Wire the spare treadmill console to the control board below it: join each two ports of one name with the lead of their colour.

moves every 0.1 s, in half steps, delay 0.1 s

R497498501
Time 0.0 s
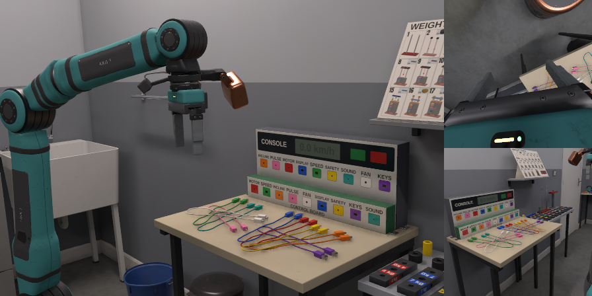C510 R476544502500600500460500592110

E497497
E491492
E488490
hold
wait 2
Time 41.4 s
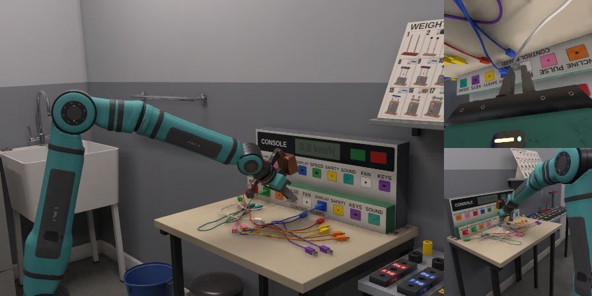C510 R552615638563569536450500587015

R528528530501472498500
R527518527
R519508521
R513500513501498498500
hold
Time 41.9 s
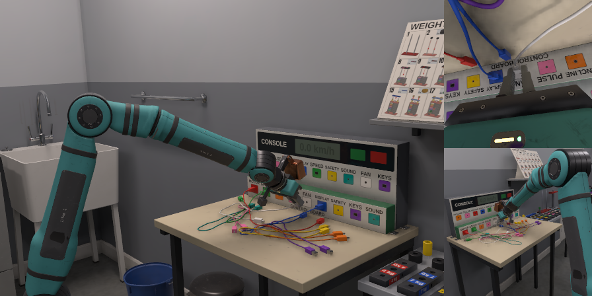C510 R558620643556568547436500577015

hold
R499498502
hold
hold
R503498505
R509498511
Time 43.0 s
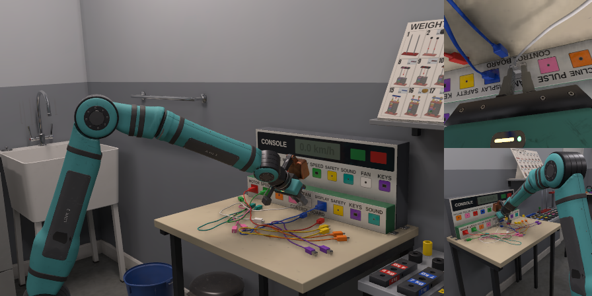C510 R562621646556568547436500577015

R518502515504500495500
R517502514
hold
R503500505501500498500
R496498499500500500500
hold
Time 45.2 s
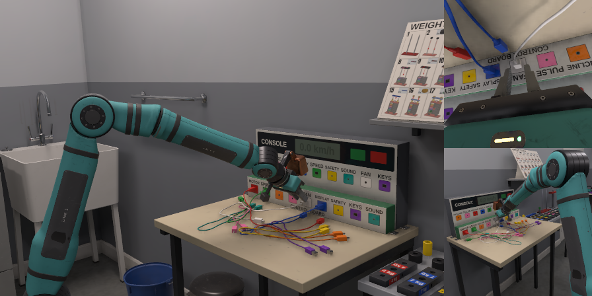C510 R560616645558567546438500578027

R461470472499536502500
R466480476499540502500
R470488479498538503500
R476494482498538504500
R475496482498538504500
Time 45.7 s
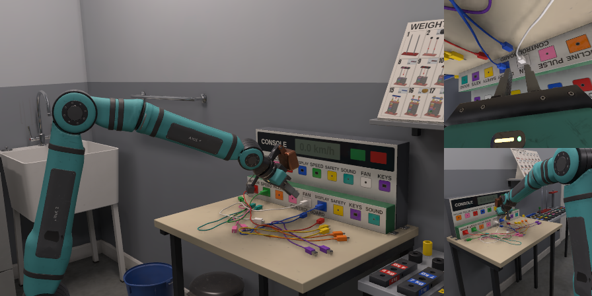C510 R553611639566569529460500592027

R473496482498540506500
R470496481498544506500
R469496479498548508500
R464496476498554508500
R460496472499560508500
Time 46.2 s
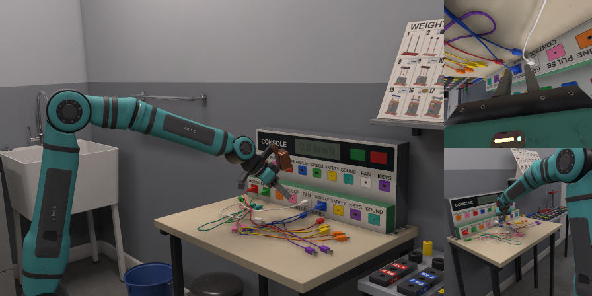C510 R547611635568572507489500599027

R456496469499566508500
R453498469500570508500
R450500470501570506500
R448502469501572504500
R446504470501572502500
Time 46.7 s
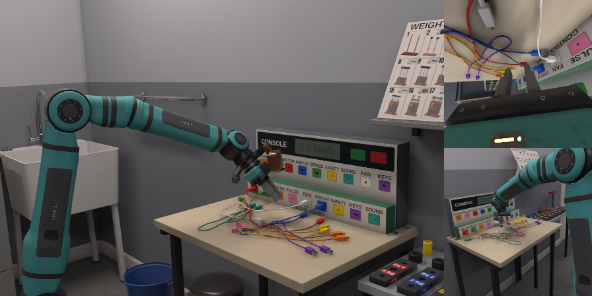C510 R538612629560576476536500593027

R445504470500572500500
R446506471496572498500
R444506471495572496500
R445508472490572495500
R443506473490570496500
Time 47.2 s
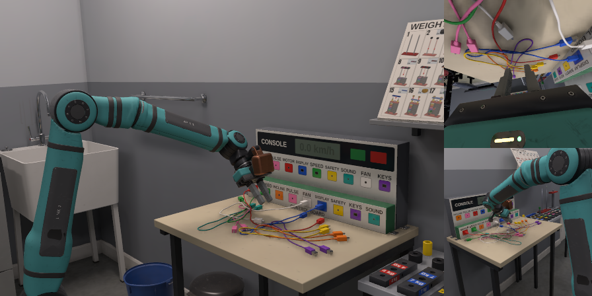C510 R527613623542575449578499563027

R443508473488570496500
R443510474490570497500
R441510475490572498500
R436512476491572501500
R434514477491568502500
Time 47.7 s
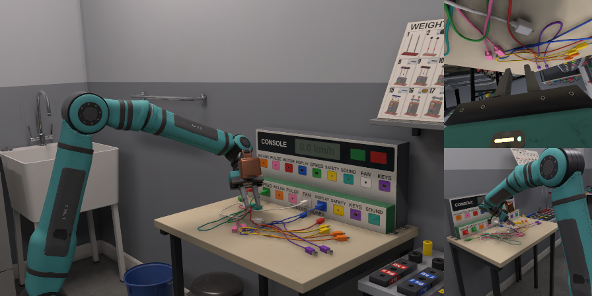C510 R515615618513569429599499517027

R430516475496558503500
R437516477498544502500
R449514481500528502500
R464510488
R481504493
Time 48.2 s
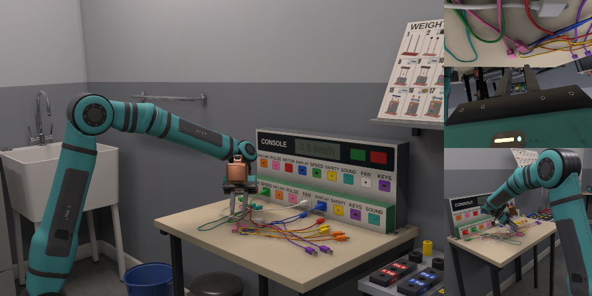C510 R503618613488567427599499483027

hold
hold
hold
R497504494500500500496
R494512489500498500500
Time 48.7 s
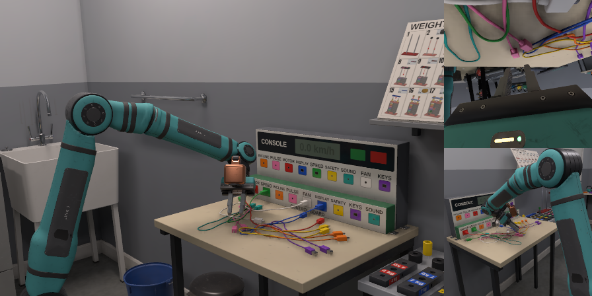C510 R502618613486567427598500482024

R490528479502494500500
R487540476504490499500
R490542479
R494536487
R497526494
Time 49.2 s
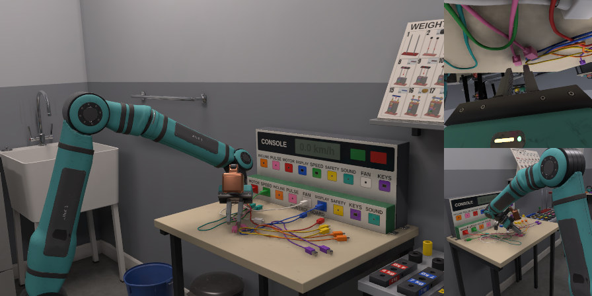C510 R500625609490568427599500486023

R498516498500500500494
R500506498
R502500498
R502498498500500500483
hold
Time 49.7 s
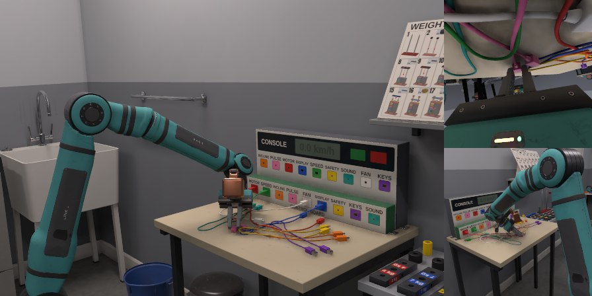C510 R500628609490568427599500486015

R500496500
R500484500
R500470500
R498456498
R498452498
R498464498
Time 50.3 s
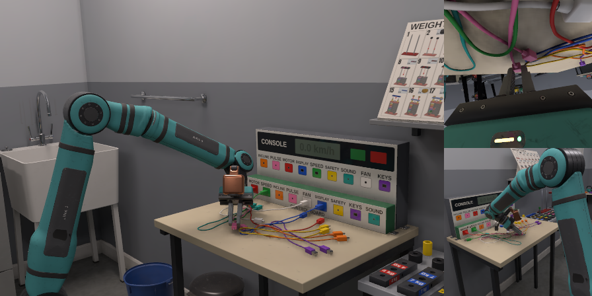C510 R500625609490568427599500486015

hold
hold
hold
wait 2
R505490505500498500500
R514482512500494500500
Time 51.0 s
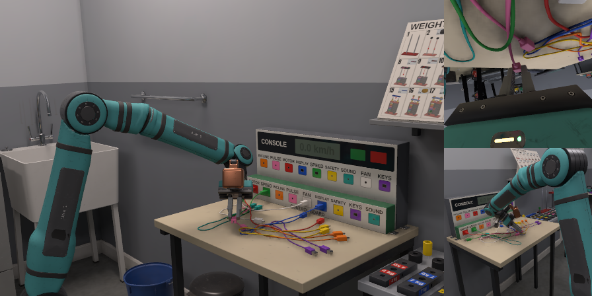C510 R500621609490568427599500486015

R527470523500482500500
R538462529502466500500
R546460536504448500500
R548460536506436500500
R547466537508430500500
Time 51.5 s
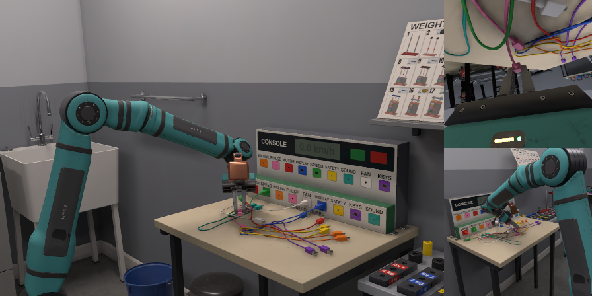C510 R506615613502568427600501503015

R544468536510428501500
R542472538512426503500
R543474540511424504500
R544476543511424505500
R544480543509426505500
